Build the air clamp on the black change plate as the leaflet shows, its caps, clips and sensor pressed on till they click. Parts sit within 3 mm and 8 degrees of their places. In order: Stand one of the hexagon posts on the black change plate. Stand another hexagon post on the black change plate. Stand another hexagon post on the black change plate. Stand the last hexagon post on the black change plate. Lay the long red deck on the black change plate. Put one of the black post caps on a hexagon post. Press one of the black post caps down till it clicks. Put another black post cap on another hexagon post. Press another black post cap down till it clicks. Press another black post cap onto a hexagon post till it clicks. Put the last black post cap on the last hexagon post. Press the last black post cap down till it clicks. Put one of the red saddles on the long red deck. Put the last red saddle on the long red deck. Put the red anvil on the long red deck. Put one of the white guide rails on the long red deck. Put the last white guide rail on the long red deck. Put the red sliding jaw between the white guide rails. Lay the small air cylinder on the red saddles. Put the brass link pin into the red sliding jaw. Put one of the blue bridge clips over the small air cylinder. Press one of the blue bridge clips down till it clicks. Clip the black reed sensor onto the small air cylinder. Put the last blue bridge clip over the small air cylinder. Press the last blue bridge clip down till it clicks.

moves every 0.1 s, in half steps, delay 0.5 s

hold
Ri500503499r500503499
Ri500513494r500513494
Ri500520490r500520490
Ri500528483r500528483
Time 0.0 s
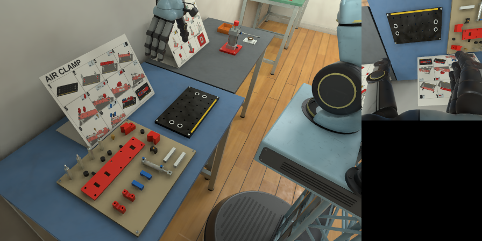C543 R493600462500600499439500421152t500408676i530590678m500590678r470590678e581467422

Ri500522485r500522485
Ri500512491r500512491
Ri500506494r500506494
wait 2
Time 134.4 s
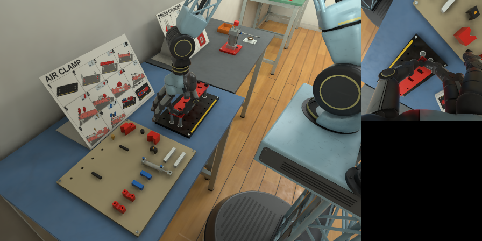C543 R505651428506600500402506481012t500481676i530605671m500516678r470605671e560482437

hold
Ri500501499r500501499
Ri500510494r500510493
R500496500i500512492m500501500r500515490
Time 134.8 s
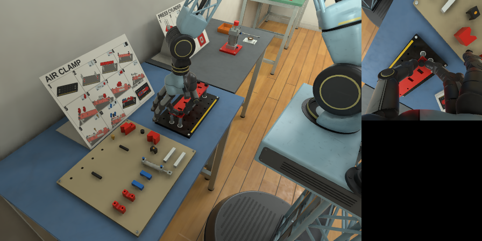C543 R505651428506600500402506481015t500479676i530605671m500517678r470605671e560482437

R500488500500500503500i500512492r500513491
R502482501501500506500t500504500i500512491m500497500r500511491
R504484501500500510500t500505500i500509493m500495500
R503490500498500509500t500505500
R503496500499500504500t500505500m500495500
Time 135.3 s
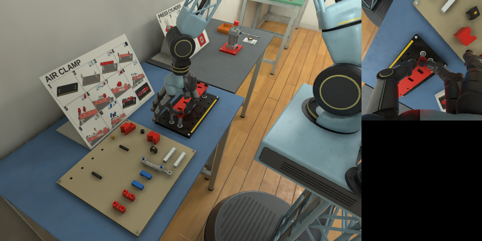C543 R505651428506600500402506481020t500477676i530610668m500520678r470610668e560482437

R499502502t500505500m500495500
R499506502t500505500m500495500
R500510500t500505500m500495500
R500510500t500505500m500495500
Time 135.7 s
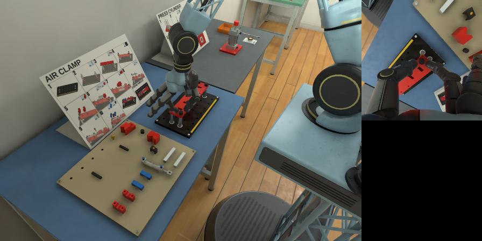C543 R505648428502600501402502481016t500479676i530622659m500518678r470623659e564479435

R500512500t500501500m500499500
R500516500t500506497i500498502m500492497r500498502
R502520501t500508497i500494505m500490497r500496504
R503522500t500507497i500493506m500491497r500494505
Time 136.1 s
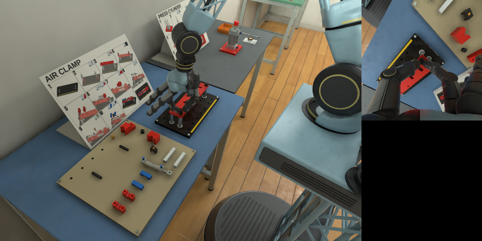C543 R506648428500600500402500481004t500484676i530624657m500512678r470624657e564479435

R503522500t500506498i500494505m500493498r500494505
hold
hold
hold
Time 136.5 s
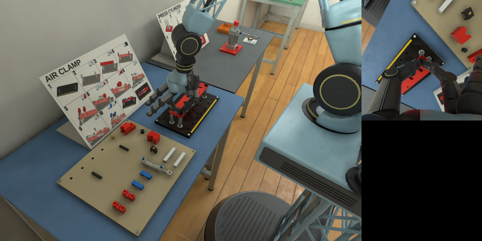C543 R505649428500600500402500481000t500486676i530624658m500510677r470624658e563479435

R503496500t500504499i500500499m500494499
R497476498498496499500t500497500i500504497m500501501r500503497
R464468488500480500500t500490500i500507494m500511501r500506495
R430472477500464500500t500487501i500508494m500514502r500507494
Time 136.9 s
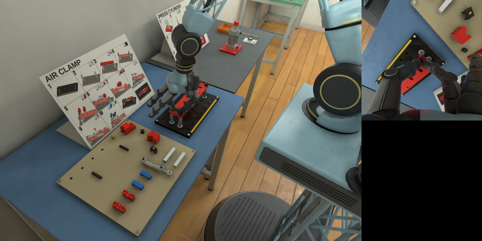C543 R505649428500600500402500481000t500487675i530617663m500511676r470617663e563479435

R402502467500450500500
R392528467500446500500e426560539
R397536467500448500500
R407534470500452500500m500501500
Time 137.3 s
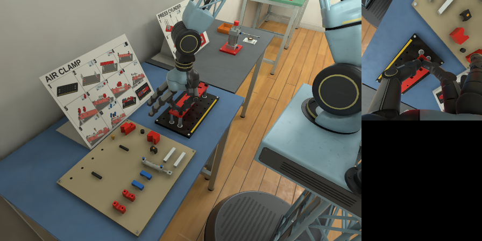C543 R503645428500600500403500475003t500485675i530620661m500511677r470619661e565478435

R426534475500458503500
R446534482500468503500
R470532490500484503500
R488528496
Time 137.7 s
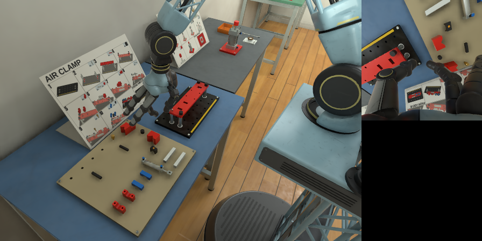C543 R481648421501600500419500441023t500475676i530625657m500522678r470624657e552490442

R498516499
R500506500500500500500
hold
hold
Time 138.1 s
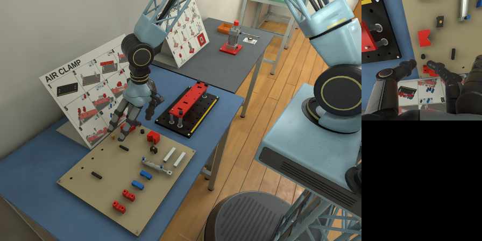C543 R468656416501600500436500423024t500475676i530625657m500523678r470624657e541500445

R502500501
hold
hold
hold
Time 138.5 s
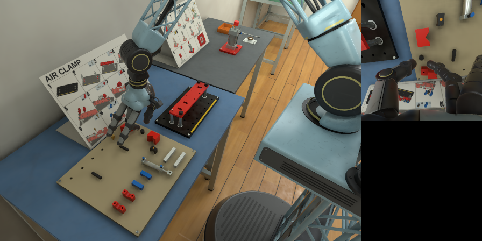C543 R468658416500600500436500423024t500475676i530625657m500523678r470624657e539502445

R500512500t500502500m500499500
R500524500499498502500
R500532500
R500530500500500500500
R500524500
R500516500
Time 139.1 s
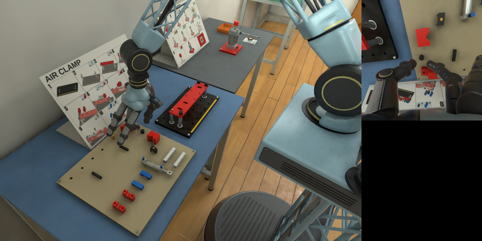C543 R468658416500600500436500423024t500475676i530625657m500523678r470624657e538502445

R502510501e496508505
R500506500
hold
hold
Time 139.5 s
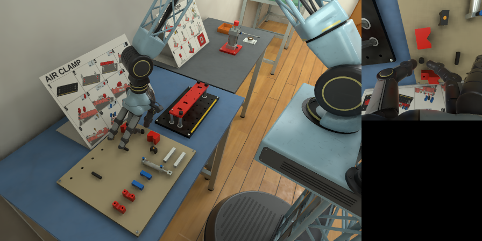C543 R468665416500600499436500423021t500477676i530625657m500522678r470624657e535506445

hold
hold
hold
R501498498
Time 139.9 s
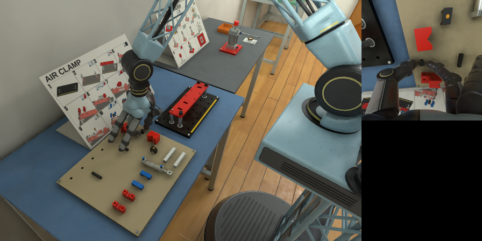C543 R468667416500600500436500423021t500477676i530625657m500522678r470624657e534507446

hold
hold
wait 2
R500502500
hold
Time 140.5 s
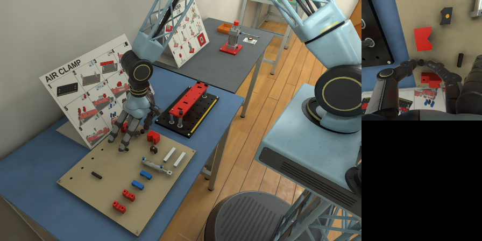C543 R468666416500600500436500423021t500477676i530625657m500522678r470624657e534507445

hold
hold
Rt500504500m500496500
Rt500506500m500494500
Rm500494500
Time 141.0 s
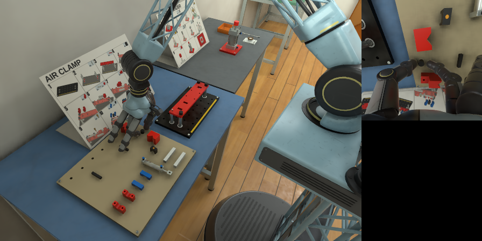C543 R468667416500600500436500423021t500477676i530625657m500522678r470624657e534507445

Rt500506500m500494500
Rt500502499m500497499
Rt500504498i500497503m500493497r500496503
R502490501i500494505r500493506
R502472501t500506498i500492507m500492497r500492506
R516454509500508500500i500493506r500493505
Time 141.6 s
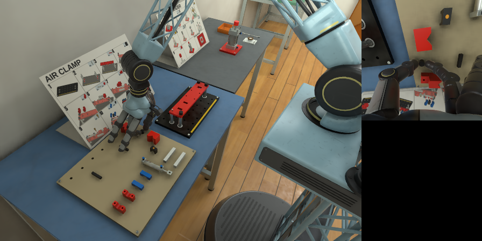C543 R468667416500600500436500423013t500481676i530625657m500517679r470624657e534507445

R544442525500524500500i500493505r500492506
R567436541500536500500i500496503
R581436549500542500500r500495504
R581442549500542500500i500496503r500493504e589436492
